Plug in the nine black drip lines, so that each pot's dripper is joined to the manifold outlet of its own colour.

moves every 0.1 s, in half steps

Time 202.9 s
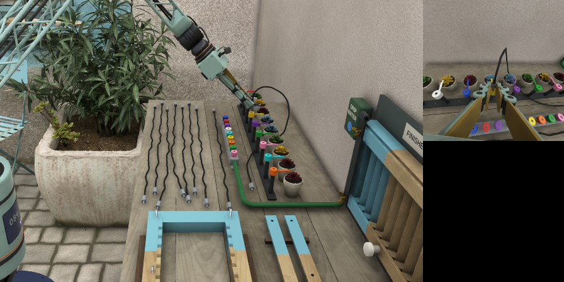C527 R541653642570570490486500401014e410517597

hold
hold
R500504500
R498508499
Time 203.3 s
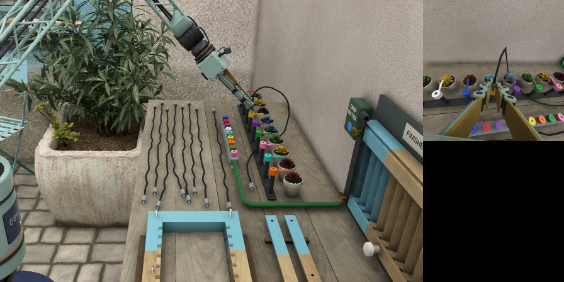C527 R541654642570570490486500401014e410517597

R498510499
R500510500
R500514500
R500516500
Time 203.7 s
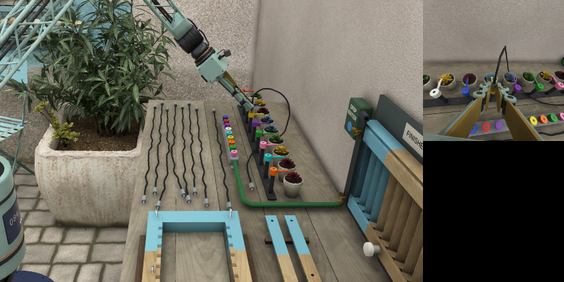C527 R541656642570570490486500401014e411518597

R500518500
R500522500
R500528500
R500528500
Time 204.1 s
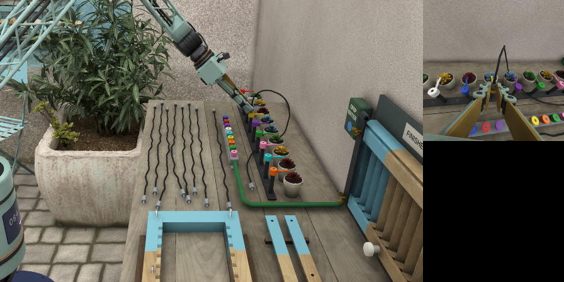C527 R541659642572569490486501401014e412519598

R500528500
hold
hold
R500508500
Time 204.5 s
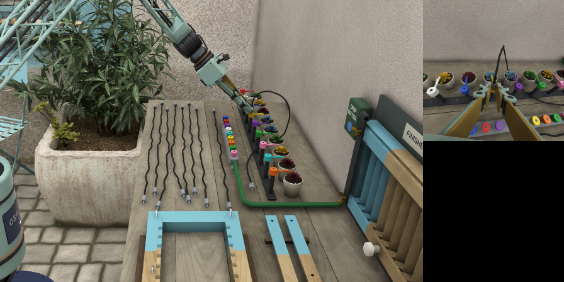C527 R541659642572569490486500401014e412520599

R500500500
R500498500
hold
hold
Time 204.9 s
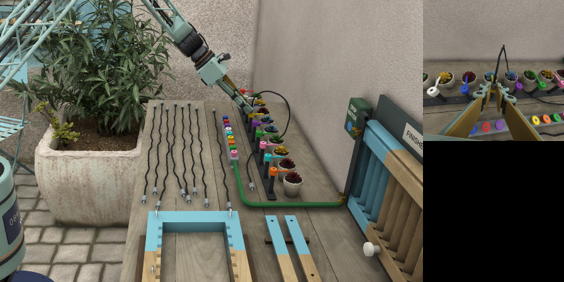C527 R541659642571570491486500401014e412519598

hold
R500498500502500501510
R500498500501500498509
hold
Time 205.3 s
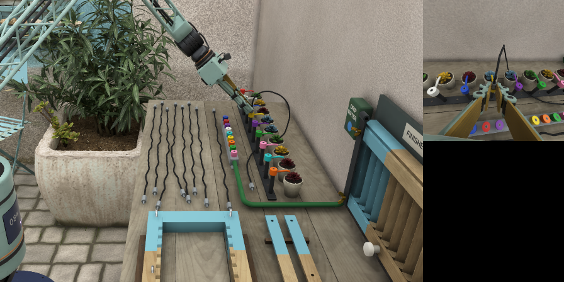C527 R541659642570571490486500401018e412519598

hold
R500500500
hold
hold
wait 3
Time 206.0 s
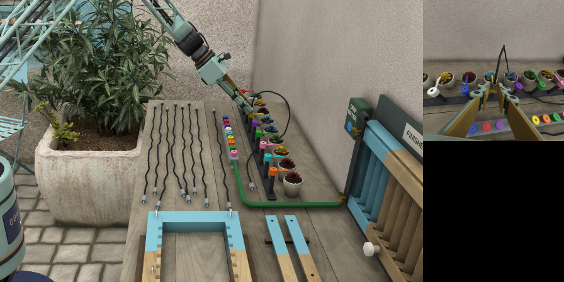C527 R541659642570570490486500401023e412519598

R484490501500498500500
R466476503500496500500
R438454508500494500500
R420438512500492500500
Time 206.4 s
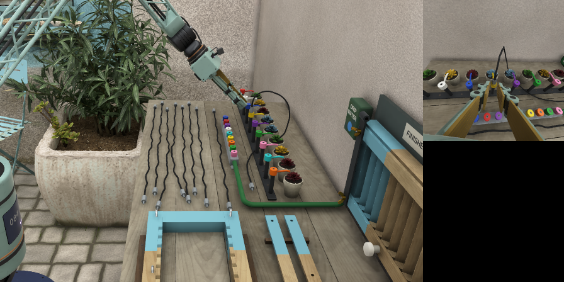C527 R532653643571570493489501401023e406514596

R402422514493488500500
R396412512486482500500
R392412514476474503500
R393412513469470503500
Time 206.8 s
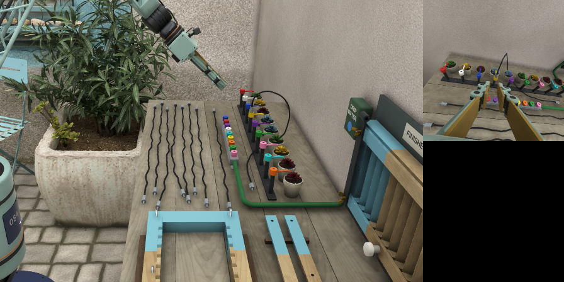C527 R510634646573568496505489401023e387499590

R398420506466468503500
R410426493464470502500
R440442463465478505500
R472462439465484507500
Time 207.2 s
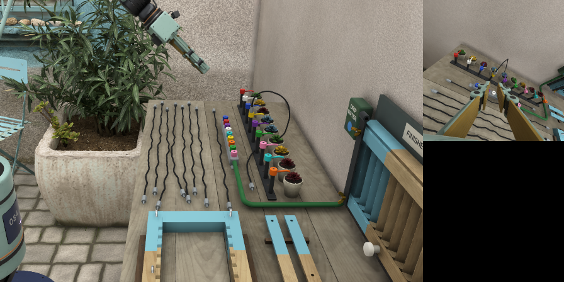C527 R494620642573568494525466409023e370489582

R508478408461486510500
R532486388453488511500
R549500378448488515500
R555506377446486518500
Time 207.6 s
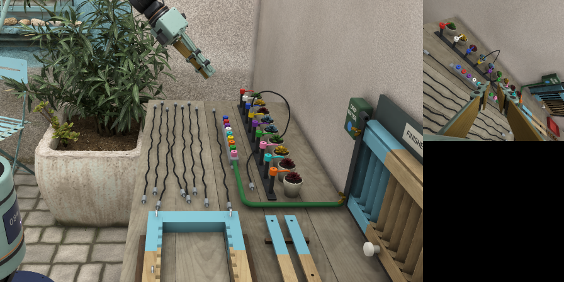C527 R501618619569570480538442428023e371487575

R559512378447486524500
R560518381447486526500
R561524382449486530500
R561528382453484533500
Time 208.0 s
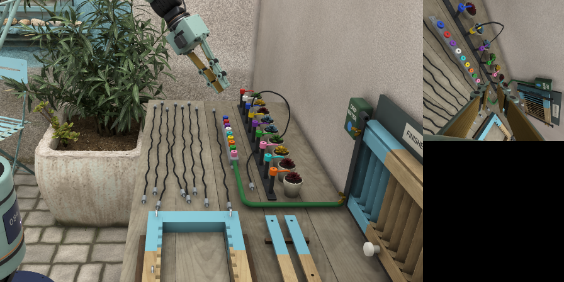C527 R513622594557573462559432457023e383491573

R562536380455482537500
R562542380457482541500
R564552381462482544500
R562562385466482545500
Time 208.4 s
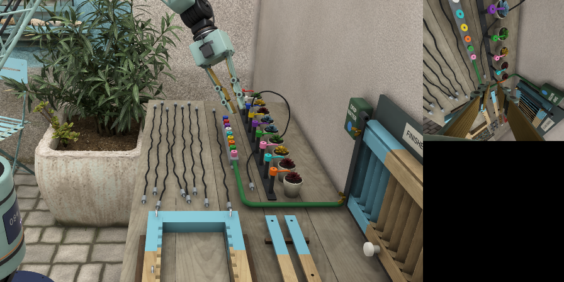C527 R525631569539576449583447485023e401500570

R558574389471482545500
R553586400475482546500
R547600413481482545500
R540616426484480543500
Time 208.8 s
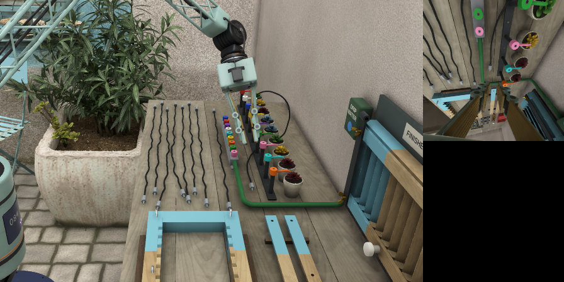C527 R536650549519579441598478503023e424515567

R528616446487482535500
R517610465491486530500
R509588484493490520500
R505566493496494509500
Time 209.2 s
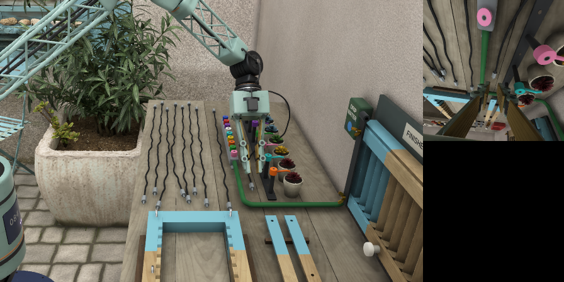C527 R539671542508578438599499512023e441533567

R500536497498498503500
R500514500
R500502500
hold
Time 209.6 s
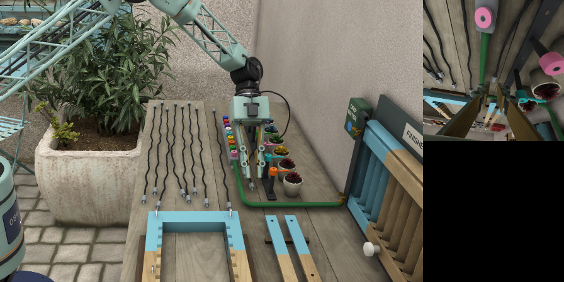C527 R539674542508577437599500512023e444536568

hold
hold
R500506500507494500500
R499514502513486502500
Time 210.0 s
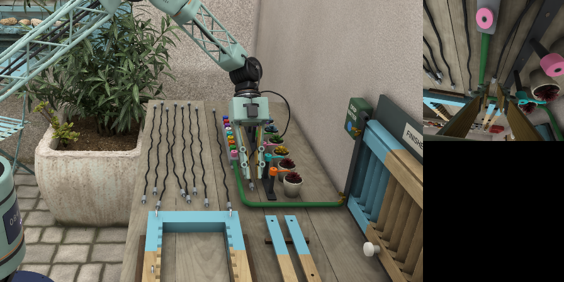C527 R539676542509579440599500515023e443535567

R499516502515484503500
R499520504515486503500
R500518503
R500514500504496501500
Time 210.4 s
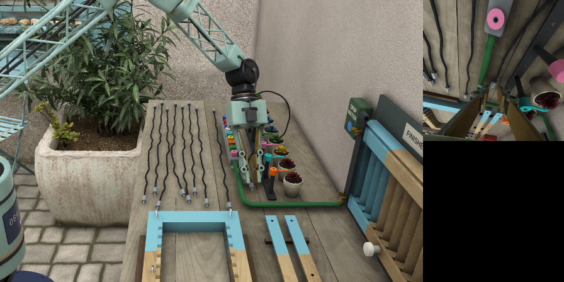C527 R539679543512584447597500523023e441532564

R500512500
R498510499
R500510500
R500510500
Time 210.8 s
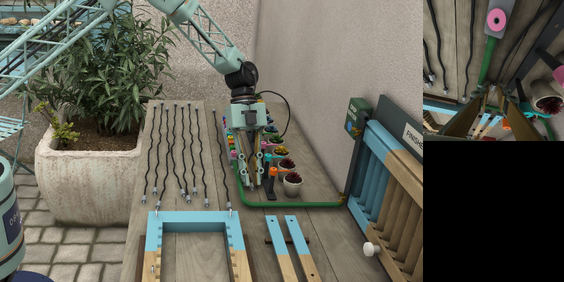C527 R539682543513584447597500524023e442533564

R500506500
hold
R500502500500500500477
hold
hold
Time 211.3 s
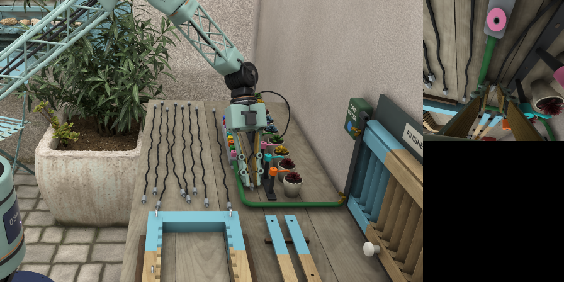C527 R539682543513584447597500524017e442533564

hold
hold
R500502500
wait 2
R500486500504502498500
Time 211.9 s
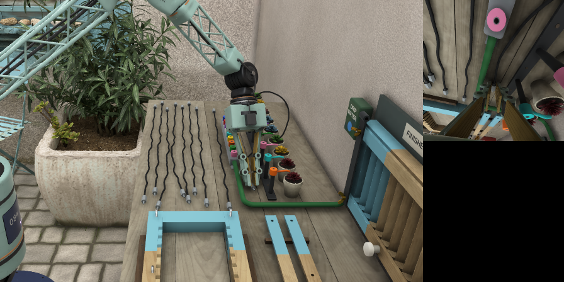C527 R539682543513584447597500524012e442533564

R499466502508506496500
R497442505517514490500
R494430508526524487500
R489420512537536482500
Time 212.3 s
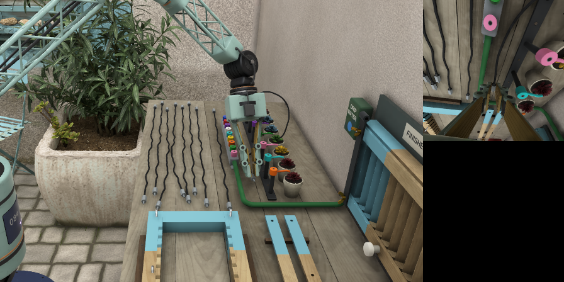C527 R538672544514588454599491514012e436525559

R486416517545544481500
R485408518551550480500
R485406521552552478500
R484402526551552480500
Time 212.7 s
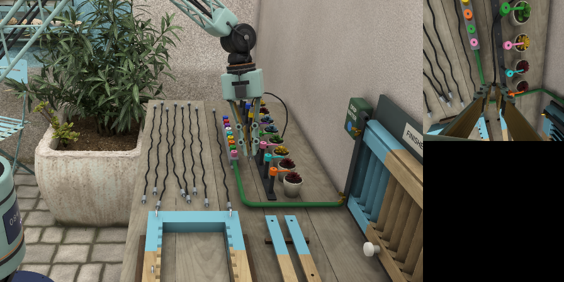C527 R535653548518596479594477474012e421509548

R481398531550552481500
R480392532548554480500
R477386535547554482500
R478380538547554482500
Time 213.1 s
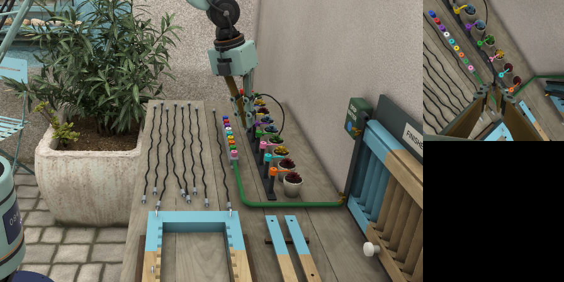C527 R531631555530595502571479433012e402495540

R480376542546554483500
R479372544545550485500
R479370547542546486500
R484372547540542489500
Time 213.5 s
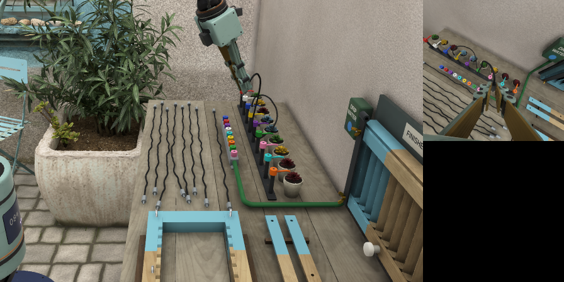C527 R527604563545588516539497408012e381484537

R491372550537540489500
R498372552534534490500
R501374554531530490500
R506386553526526491500
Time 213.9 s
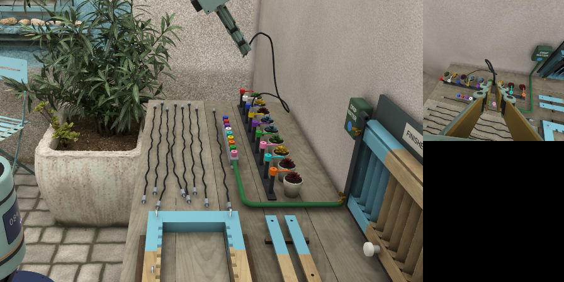C527 R525577574556580523514518403012e366479537

R508406555522522493500
R506442551515516496500
R501480547511510498500
R495522538508510503500
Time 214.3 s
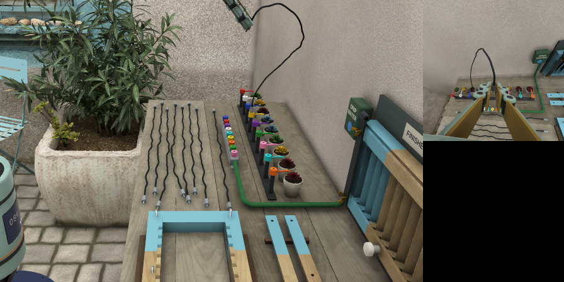C527 R527564585561576523501529404012e362478539

R483552527506512509500
R473582518503518517500
R464606513499524522500
R459622510494528523500
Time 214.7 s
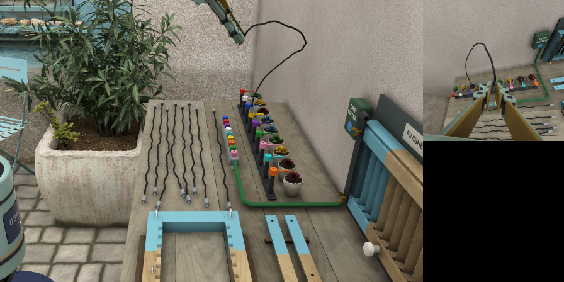C527 R521580589556581518486531406012e365479543

R457626509489530519500
R457626509482528515500
R460626511478526511500
R463620511474522506500
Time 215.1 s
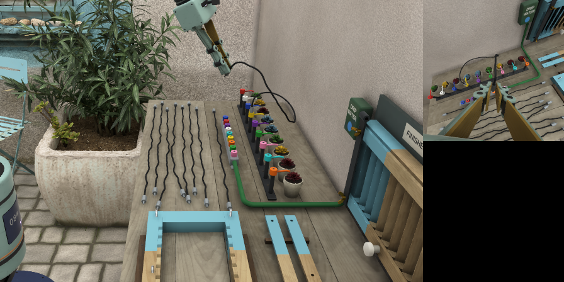C527 R512606591550587498464519409012e372482552

R466614510471518499500
R468608511470512494500
R472602515471506489500
R476596517472502488500
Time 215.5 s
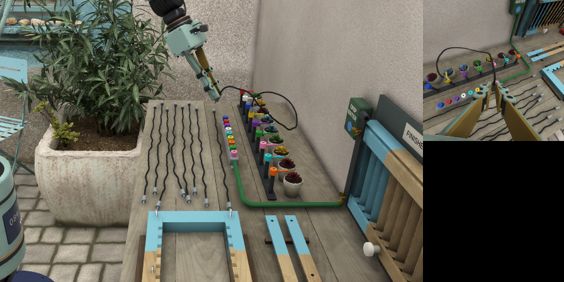C527 R506630594552582476456502410012e381489566

R481590523475496483500
R486586530478490479500
R491582533482486477500
R502576538489482478500
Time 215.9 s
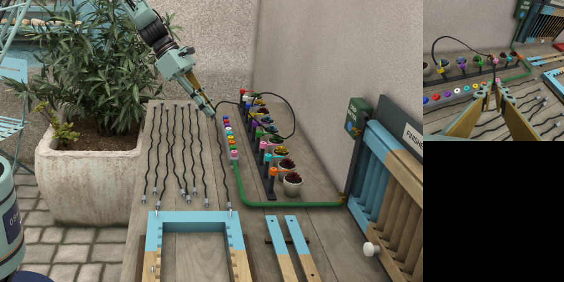C527 R503648599564569467461492408012e390498583

R516570543494480477500
R527564546499478477500
R548554539504484481500
R566538527508490486500
